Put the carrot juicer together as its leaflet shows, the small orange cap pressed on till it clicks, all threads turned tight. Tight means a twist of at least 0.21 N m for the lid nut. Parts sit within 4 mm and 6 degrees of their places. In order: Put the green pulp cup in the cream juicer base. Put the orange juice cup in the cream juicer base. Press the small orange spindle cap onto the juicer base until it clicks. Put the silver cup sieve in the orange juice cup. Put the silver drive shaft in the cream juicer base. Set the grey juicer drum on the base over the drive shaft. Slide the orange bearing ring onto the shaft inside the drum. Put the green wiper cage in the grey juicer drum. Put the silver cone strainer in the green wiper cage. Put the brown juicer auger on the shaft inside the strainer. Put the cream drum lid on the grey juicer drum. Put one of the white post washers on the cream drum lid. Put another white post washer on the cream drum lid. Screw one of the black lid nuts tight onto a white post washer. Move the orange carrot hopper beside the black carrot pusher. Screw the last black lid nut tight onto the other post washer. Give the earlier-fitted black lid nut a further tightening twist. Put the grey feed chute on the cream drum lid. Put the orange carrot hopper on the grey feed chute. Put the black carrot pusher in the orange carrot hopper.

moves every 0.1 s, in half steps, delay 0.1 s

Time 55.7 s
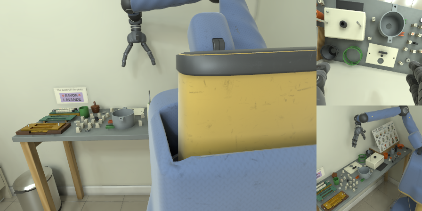C520 R467523511500600500401500489152t500408677i515590678m485590678e561447444

R500498497
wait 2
R497500497e500498508
Re502496513
Re505494515
Re506492517
Re508490518
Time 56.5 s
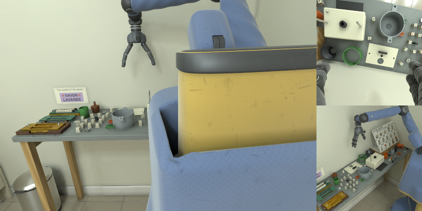C520 R467523511500600499401500489152t500408677i515590678m485590678e562446445

Re509488522
Re511488524
Re510486525
Re511484526
R500498497e513482528
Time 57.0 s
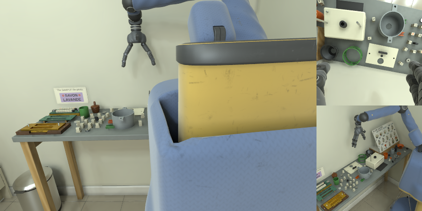C520 R467523511500600500401500489152t500408677i515590678m485590678e565442450

Re511482529
Re511482529
Re511480529
Re511478532
Re511478532
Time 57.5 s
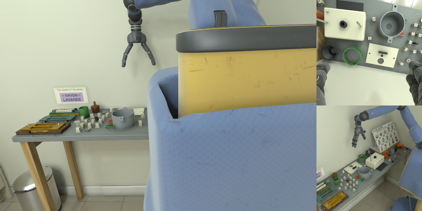C520 R468523511500600499401500489152t500408677i515590678m485590678e568436456

Re510478531
R497500497e507478531
Re507478531
Re507478531
Re507480531
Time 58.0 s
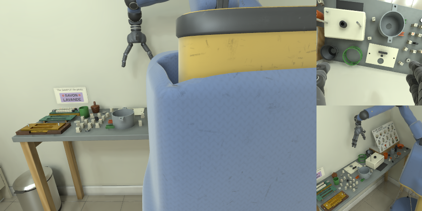C520 R467523511500600500401500489152t500408677i515590678m485590678e571429464

Re507478528
Re504478528
R498498496e504478528
Re504478528
Re503480527
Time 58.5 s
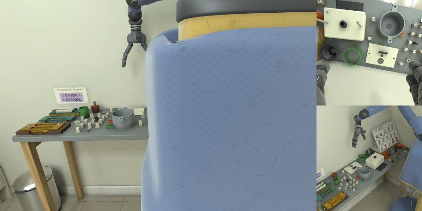C520 R467523511500600500401500489152t500408677i515590678m485590678e573423470

Re501480525
Re501480525
Re501480525
Re500480524
Re500480524
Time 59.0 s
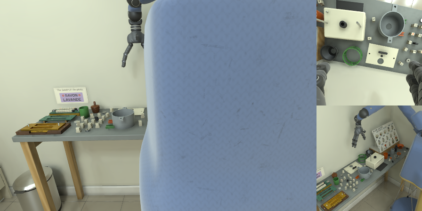C520 R467523511500600499401500489152t500408677i515590678m485590678e573417476

Re500480524
Re498480523
Re498480523
Re498480523
Re498480523
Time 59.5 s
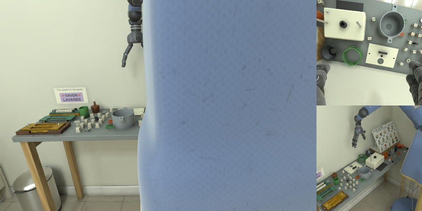C520 R467523511500600500401500489152t500408677i515590678m485590678e573410482

R498496496e497480521
Re497482521
Re497484519
Re496488516
Re496490513
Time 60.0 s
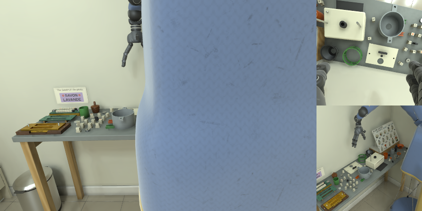C520 R467523511500600500401500489152t500408677i515590678m485590678e572405486

Re498490511
Re498490511
Re498494511
Re498496509
Re498496509
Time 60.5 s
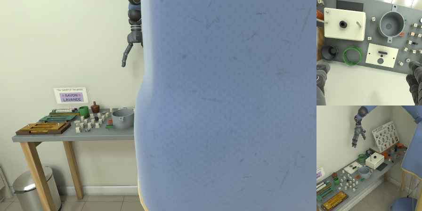C520 R468523511500600500401500489152t500408677i515590678m485590678e571401489

hold
hold
Re499500504
hold
hold
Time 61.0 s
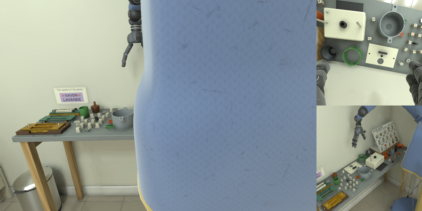C520 R468523511500600500401500489152t500408677i515590678m485590678e571400490

hold
R497496497
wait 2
B499503499
B497508497
B494515495
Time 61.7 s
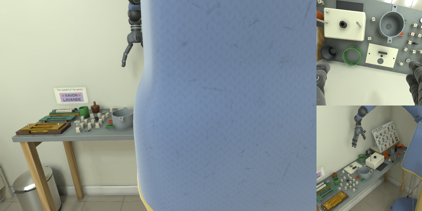C520 R467523511500600500401500489152t500408677i515590678m485590678e571400490

B490521492
B487528490
B485535488
B483541486
B481546484
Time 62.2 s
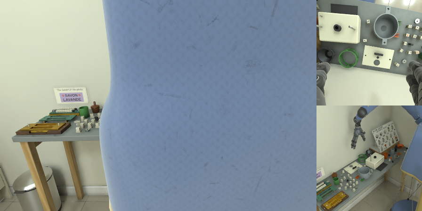C520 R460523506500600500400500492152t500408677i515590678m485590678e562400482

B479552482
B477557480
B475560479
B473563478
B473566477
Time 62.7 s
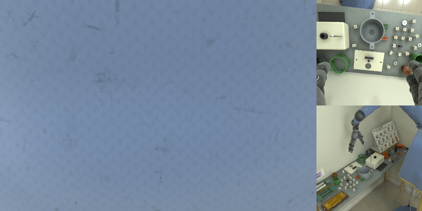C520 R444523498500600500400500498152t500408677i515590678m485590678e545400466

B472568476
B472569476
B471569476
B471569476
B472568476
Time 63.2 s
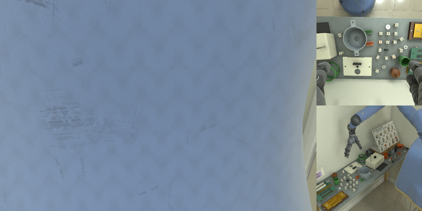C520 R423523487500600500400500507152t500408677i515590678m485590678e521400447

B473566477
B473564477
B475561479
B477557480
B478552482
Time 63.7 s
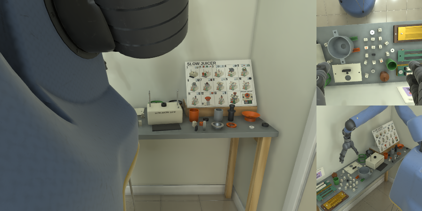C520 R402523479500600500401500515152t500408677i515590678m485590678e496400431

B480548483
B482543485
B485536487
B487530490
B490523492
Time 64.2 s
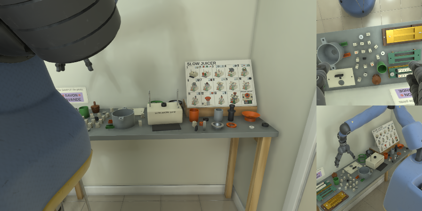C520 R386523475500600500402500521152t500408677i515590678m485590678e478400421

B493517494
B496510496
hold
hold
hold
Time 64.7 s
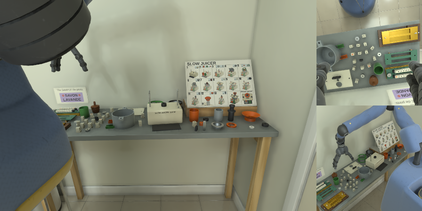C520 R381523474500600500403500523152t500408677i515590678m485590678e471400418

hold
hold
hold
hold
hold
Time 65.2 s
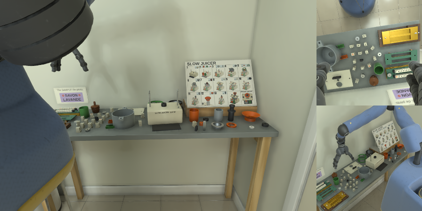C520 R382523473500600500403500523152t500408677i515590678m485590678e472400418

R497492503
R496490507t500504500i500496500m500496500
R492508517t500512500i500488500m500488500
R488538525
R486558533t500510499i500490499m500490499
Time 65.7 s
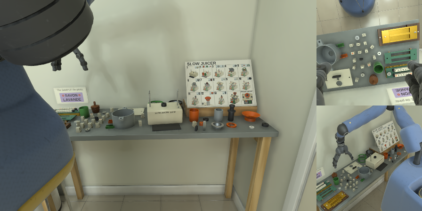C520 R381523475500600500403500523149t500413677i515585679m485585679e471400419

R488566540t500508499i500490499m500490499e472546534
R488566540t500507500i500489500m500489500
R486566536t500506500i500488500m500488500
R487566537t500506500i500487500m500487500
R487566537503500500500t500507500i500488500m500488500e472552531
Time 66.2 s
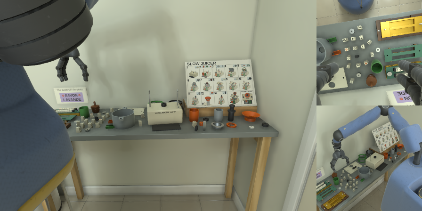C520 R378540486500600499403500523117t500427677i515567678m485567678e464412427

R489566539t500508500i500488500m500488500e469550528
R486566539t500508500i500488500m500488500e469552528
R488568540t500509500i500489500m500489500
R488566540t500509500i500495500m500495500
R489566539t500510500i500496500m500496500
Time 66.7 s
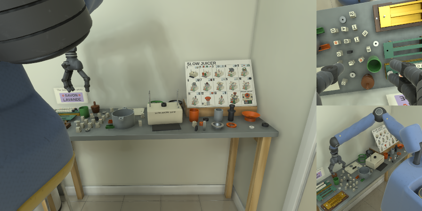C520 R375558496500600499403500523087t500439677i515549678m485549678e455425434

R489564536t500510500e477572528
R490562532t500504500i500499500m500499500e486576528
R494556524t500504500i500494500m500494500e487568523
R496542513t500503500i500499500m500499500e494552516
R497528503t500505500i500497500m500497500e500540511
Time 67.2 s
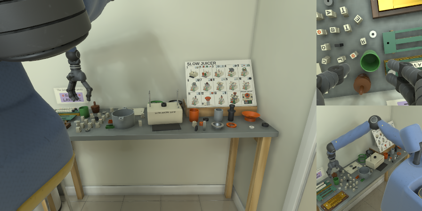C520 R373575506500600499403500523073t500450677i515545678m485545678e450442441

R497514497t500512499i500493499m500493499e503528508
Rt500502500i500501500m500501500
Ri500503500m500503500
hold
hold
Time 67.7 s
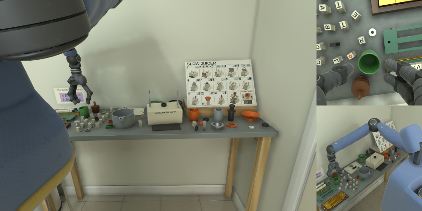C520 R372579506500600500403500523063t500456677i515542678m485542678e451447442

Rt500499500
hold
R500496497
hold
R497496497
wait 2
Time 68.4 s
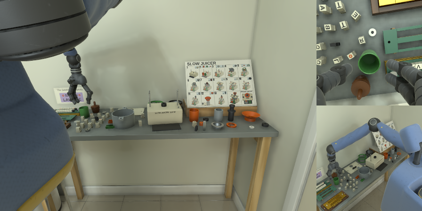C520 R372579506500600500403500523067t500454677i515544678m485544678e451447442

R501514499
R503532500
R501546499500498500500e499550513
R499548499e503560514
R500540497e502554513
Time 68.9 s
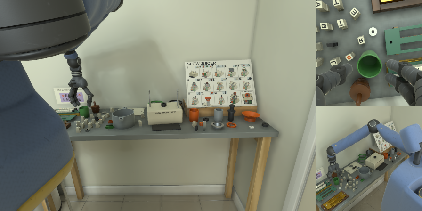C520 R373585507500600500403500523067t500454677i515544678m485544678e451451443

R500526497501500499500
R500510497
hold
hold
Rt500504500i500496500m500496500
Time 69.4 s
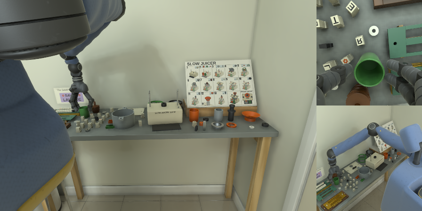C520 R373591506501600500402501522067t500454677i515544678m485544678e451458445

Rt500505500i500495500m500495500
Rt500505500
Rt500505500i500495500m500495500
Rt500505500i500495500m500495500
Rt500505500i500495500m500495500
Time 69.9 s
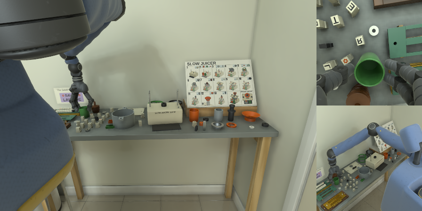C520 R373591506501600500403501522057t500460677i515539678m485539678e451458445

Rt500505500i500495500m500495500
Rt500501500i500495500m500500501
Rt500503499i500499500m500498500
Rt500509498i500495499m500494499
Rt500515496i500491498m500489497
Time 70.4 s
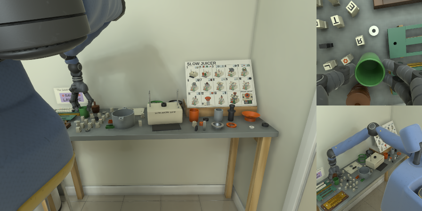C520 R373591506501600500403501522050t500463677i515535678m485536679e451458445

Rt500516496i500489497m500488497
Ri500487497m500487497
R499488499
R499478499
R500468497
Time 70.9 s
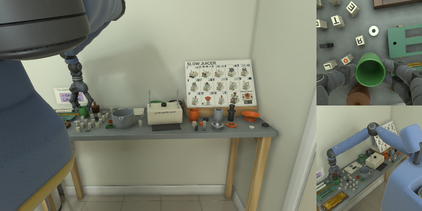C520 R373590507501600500403501522047t500465676i515534678m485535678e451458445

R500462497
R499464499
R499474499
R501486499
hold
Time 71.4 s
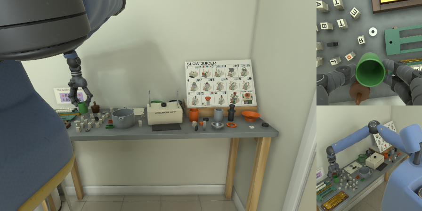C520 R372583507501600500403500522047t500465676i515534678m485535678e452453444

hold
hold
R514488488
R534478477500498500500
R564470463500496500500e570468491
R584468450499494501500e591460486
